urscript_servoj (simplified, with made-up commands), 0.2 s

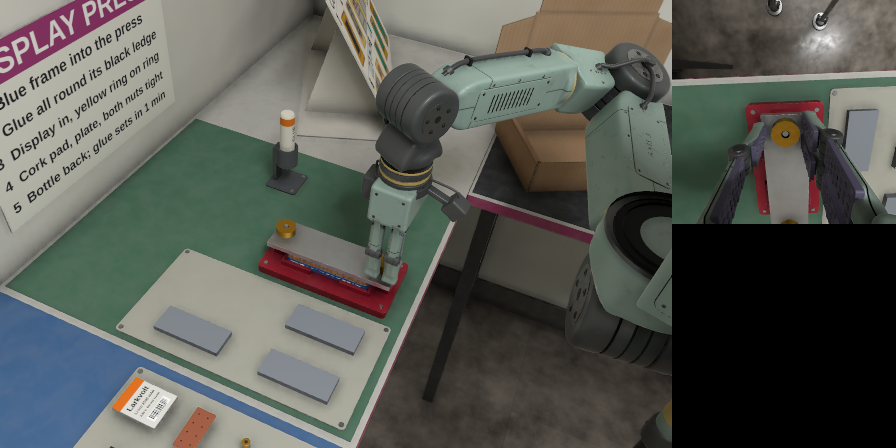R joints 67 97 -68 140 112 -98 60, 513 20 63, 0 0 -100, -26 97 0, 38. Torso joints 573. Base. Camera 222 516 661, 45 -57 -69, -75 -66 6
servoj([1.1754, 1.7017, -1.1917, 2.4404, 1.9510, -1.7075, 1.0534])
rq_move(175)
set_torso([0.573])
set_base([0.000, 0.000, 0.0000])

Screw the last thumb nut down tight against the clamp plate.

servoj([1.1699, 1.6959, -1.1927, 2.4385, 1.9458, -1.7130, 0.5529])
